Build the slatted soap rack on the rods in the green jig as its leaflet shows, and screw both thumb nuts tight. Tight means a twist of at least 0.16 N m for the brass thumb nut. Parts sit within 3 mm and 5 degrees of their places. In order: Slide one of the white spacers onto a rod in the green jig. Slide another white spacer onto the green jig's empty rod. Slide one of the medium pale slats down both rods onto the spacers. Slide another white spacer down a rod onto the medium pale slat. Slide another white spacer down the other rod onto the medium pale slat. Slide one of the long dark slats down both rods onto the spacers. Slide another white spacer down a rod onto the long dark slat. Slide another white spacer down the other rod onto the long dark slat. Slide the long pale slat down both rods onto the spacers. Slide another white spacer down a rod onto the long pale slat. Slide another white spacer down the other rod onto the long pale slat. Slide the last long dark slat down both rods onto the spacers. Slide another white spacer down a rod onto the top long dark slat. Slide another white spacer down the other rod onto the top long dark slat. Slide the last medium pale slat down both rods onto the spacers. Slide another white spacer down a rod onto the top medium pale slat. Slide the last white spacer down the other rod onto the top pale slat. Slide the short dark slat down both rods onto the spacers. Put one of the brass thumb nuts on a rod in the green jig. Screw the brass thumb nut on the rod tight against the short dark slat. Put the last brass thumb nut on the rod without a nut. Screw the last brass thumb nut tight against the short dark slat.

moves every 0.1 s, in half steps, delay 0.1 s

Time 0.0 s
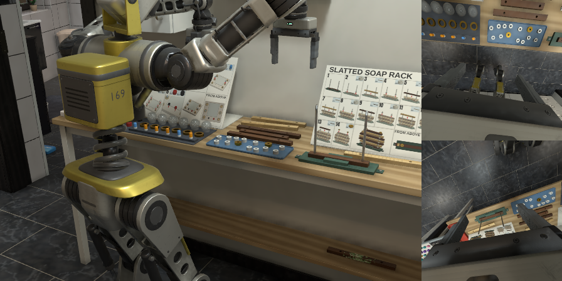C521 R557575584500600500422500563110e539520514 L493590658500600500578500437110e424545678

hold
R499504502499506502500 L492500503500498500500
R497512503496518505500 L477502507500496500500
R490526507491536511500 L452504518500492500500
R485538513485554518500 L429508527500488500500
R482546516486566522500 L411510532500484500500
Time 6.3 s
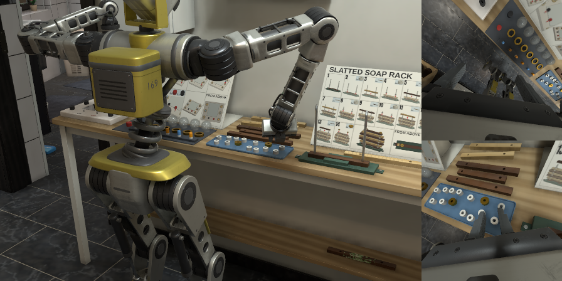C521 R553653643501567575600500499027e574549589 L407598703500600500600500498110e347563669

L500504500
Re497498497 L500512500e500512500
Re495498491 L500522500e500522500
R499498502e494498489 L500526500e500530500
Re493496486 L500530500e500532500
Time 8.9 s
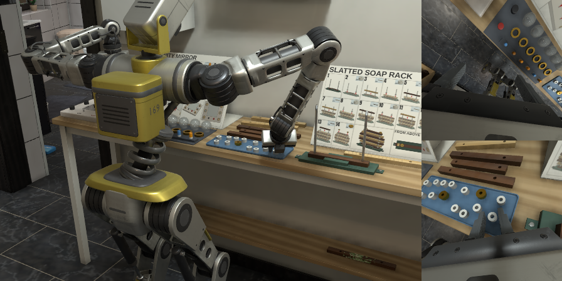C521 R553662643501567575600500499027e575561579 L407615703500600500600500498110e347581669

hold
hold
hold
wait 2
R500490500
R503476497
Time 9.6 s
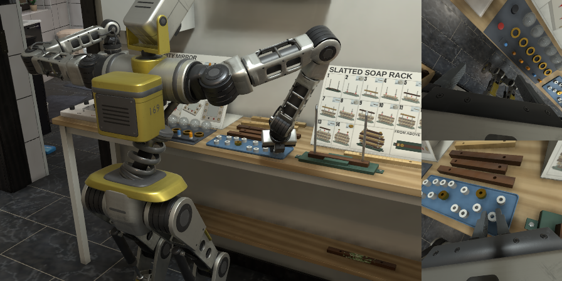C521 R553662643501567574600500499018e574560580 L407616703500600500600500498110e347581669

R516458485500498500500
R526450472500496500500
R533454466502494501500e486468410
R536464464499494502500
R539470463499496502500
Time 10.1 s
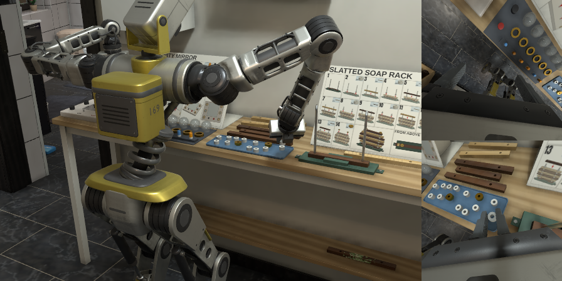C521 R560650636498567574600500503018e571551559 L407616703500600500600500498110e347581669

R529476469500496500500
R519484482
R514490489
R517490486
R517488486
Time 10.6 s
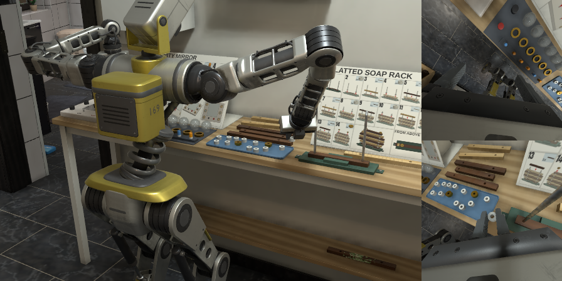C521 R566645630496567574600500505018e567557538 L407616703500600500600500498110e347581669

R509492491500498500500
R508492493
R510490493
R510490492501498498500
R511492490
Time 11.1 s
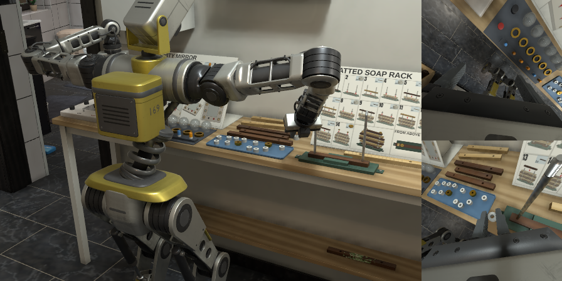C521 R568643627495567574600500506018e563565528 L407616703500600500600500498110e347581669

R511490490500498500500
R521482479499496502500
R543466458500494500500e466500458
R560452446500492500500
R566448446500492500500
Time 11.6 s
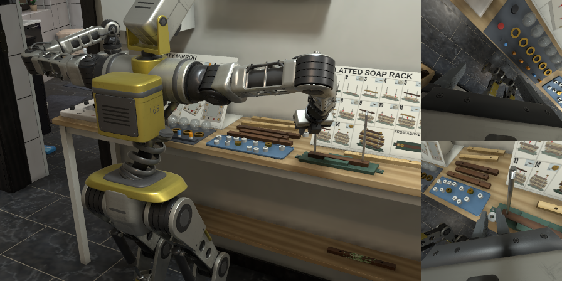C521 R576637620493568573600500510018e558566521 L407616703500600500600500498110e347581669

R571448455502492501500
R577448466500492500500
R582448473500492500500
R583450476500492500500
R581450475500492500500
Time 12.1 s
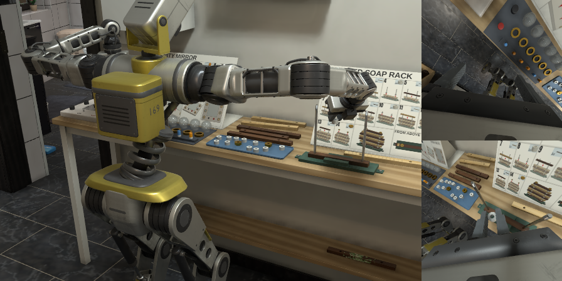C521 R596622609487567573598500518018e555568517 L407616703500600500600500498110e347581669

R581450475500492500500
R579456476500492500500
R570468481498492499500
R553484484
R528502491500498500500
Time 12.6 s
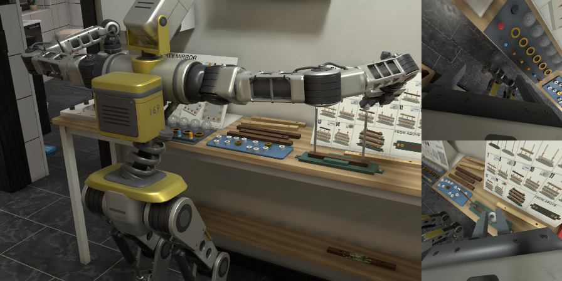C521 R618611603481567572597500525018e566576528 L407616703500600500600500498110e347581669

R510510498
hold
R500502500
hold
hold
hold
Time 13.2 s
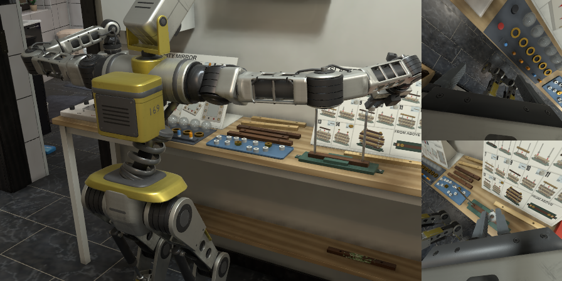C521 R619612602481567572597500526018e566577529 L407616703500600500600500498110e347581669

R498502510
R494502517
R493502521
R493502521
R495502515501502498500
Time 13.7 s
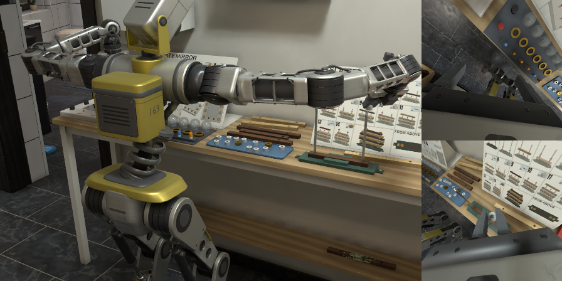C521 R618612606481567572597500526018e567577529 L407616703500600500600500498110e347581669

R499504508
R499506502500500500500
R500510500
R500512500
R500512500
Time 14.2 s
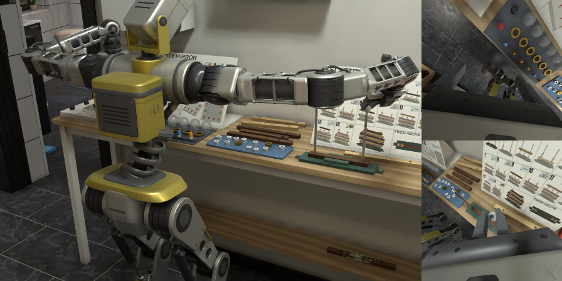C521 R618615608482567572597500525018e567578530 L407616703500600500600500498110e347581669

hold
hold
hold
R500516500
R500534500
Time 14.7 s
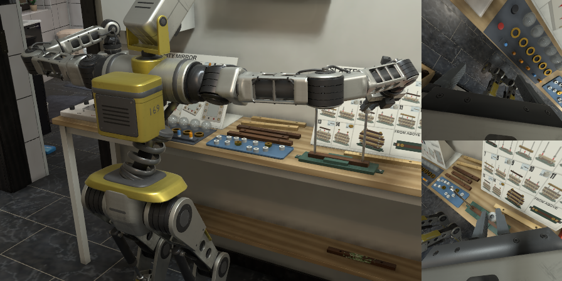C521 R618616608482567572597500525018e567578530 L407616703500600500600500498110e347581669

R502558501
R500578500
R500588500
R500588500
R501588498
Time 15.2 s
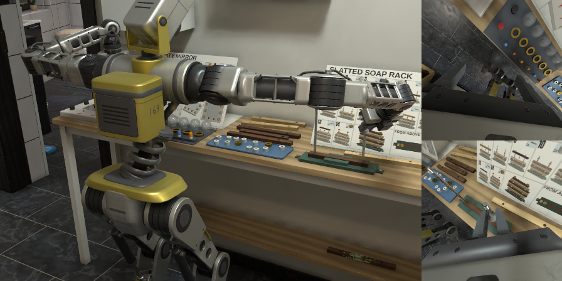C521 R618635608481567572597500525018e568580531 L407616703500600500600500498110e347581669

R501588498
R501578498
R500562500
R500538500
R501520498
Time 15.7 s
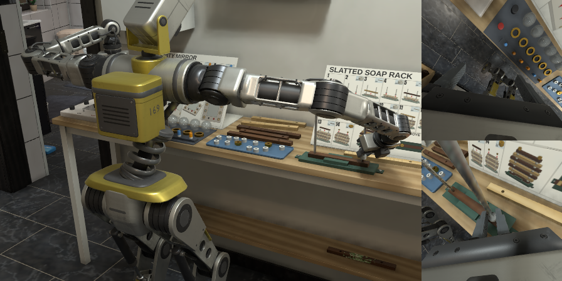C521 R618655608481567572597500525018e571586537 L407616703500600500600500498110e347581669

hold
hold
hold
R500500500500500500509
hold
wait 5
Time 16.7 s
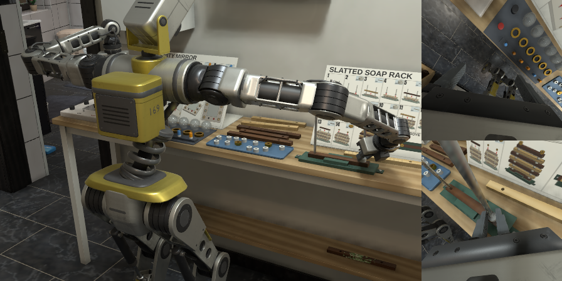C521 R618657608481567572597500525027e571587538 L407616703500600500600500498110e347581669

hold
R502492496
R504478486
R504456476
R506432468
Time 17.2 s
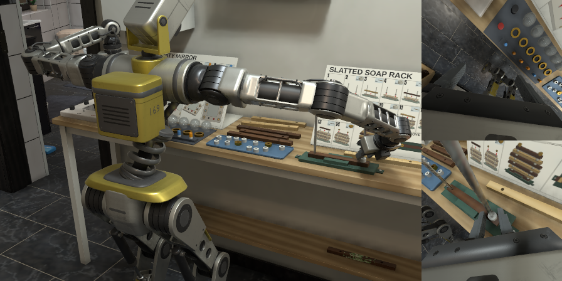C521 R618655606481567572597500525027e571586537 L407616703500600500600500498110e347581669

R494418469500502500500
R479410478500504500500
R469406486500504500500e464452453
R463402490500504500500e460458453
R460402491499504502500
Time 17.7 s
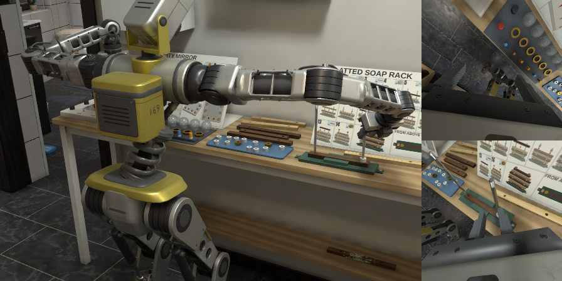C521 R614630599484567572597499522027e561571523 L407616703500600500600500498110e347581669

R459404493499504502500
R454416504502506501500
R445438519502506501500
R434462538500504500500
R426486557500504500500
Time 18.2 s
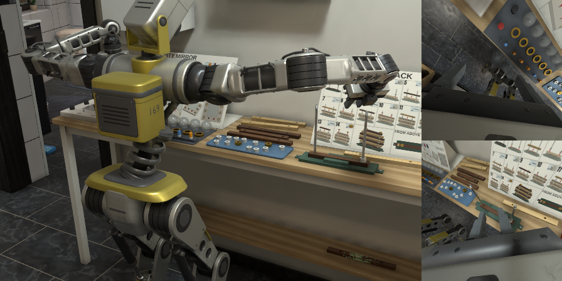C521 R602609600487567573598500517027e552563516 L407616703500600500600500498110e348581669

R421498568502506501500
R419500569502506501500
R419500567500504500500
R419500567500504500500
R421502568500506500500
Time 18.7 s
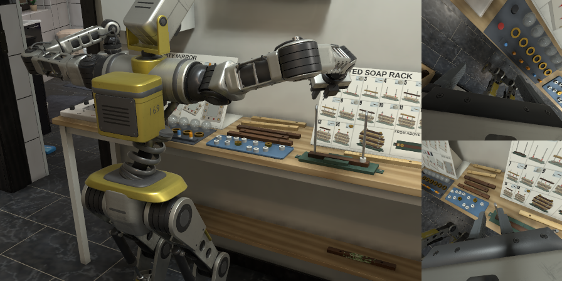C521 R581607618491567573599499513027e549556517 L407616703500600500600500498110e347581669

R424504567500506500500
R437522562502506501500
R458550554502506501500
R478570545
R489578539500504500500
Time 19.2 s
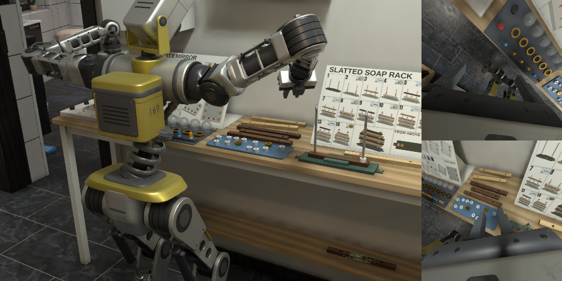C521 R562615636495567574600500507027e557543535 L407616703500600500600500498110e347581669

R497582536500506500500
R498586534500506500500e540498615
R500590535501506498500
R501594536501506498500
R501594536
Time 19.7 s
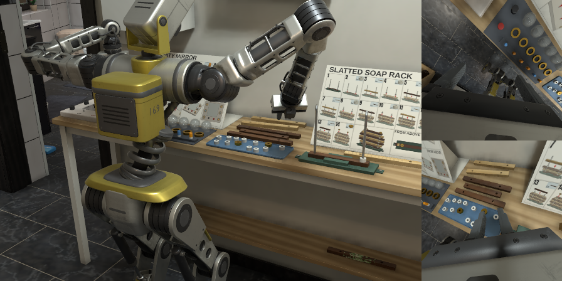C521 R560635645498567574600500503027e565542560 L407615703500600500600500498110e347581669

R503576528501504498500
R503550519
R502524510
hold
R503502499
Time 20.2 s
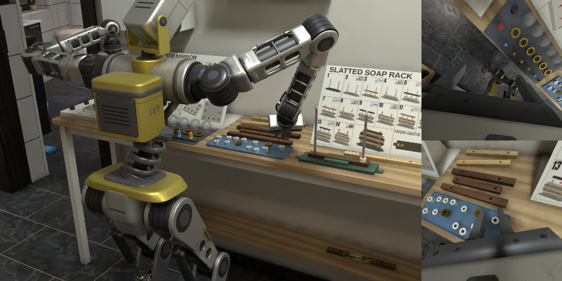C521 R559652652500567574600500500027e572553578 L407616703500600500600500498110e347581669

hold
hold
hold
R503512499
R502526501499502502500
R500538500
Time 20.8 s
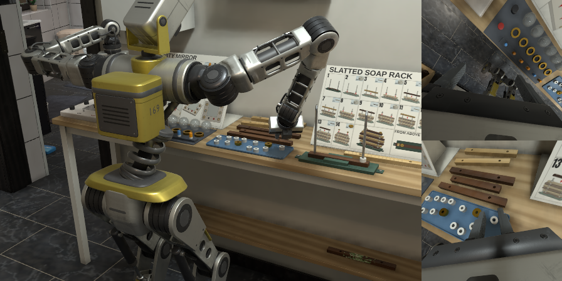C521 R560654652501567574600500500027e572554578 L407616703500600500600500498110e347581669

R500542500
R501532498
R501518498
R500506500
hold
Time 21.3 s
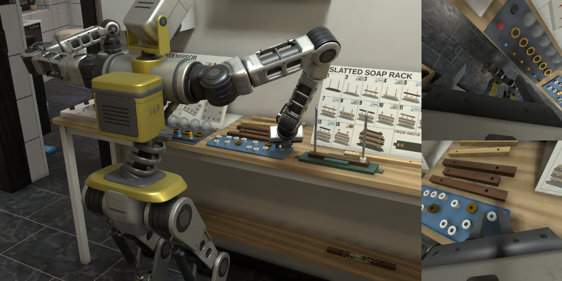C521 R560662652501567574600500499027e575561581 L407616703500600500600500498110e347581669

hold
R500500500500500500489
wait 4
R500500500500500500496
hold
hold
R500484500
